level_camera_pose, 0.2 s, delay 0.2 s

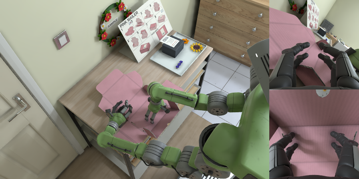R 30 1248 681, -1 100 0, -64 0 -77, 98, tips 18 -61 147, 18 54 147, -18 60 147, -18 -58 146. L -147 1174 711, 37 16 91, 83 -51 -25, 24, tips 19 20 146, 18 -20 146, -18 -25 148, -18 20 146. Base. Camera 1265, -6 82 57, 100 8 0
R507812420499600500436500423098t500500500i500500500m500500500r500500500 L463793428537516591583449475024t500500500i500500500m500500500r500500500 B500500500

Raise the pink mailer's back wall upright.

R508815420500600499436500423113t500499500i500514499m500502500r500494500 L471789421541507591586464464024t500499500m500509498
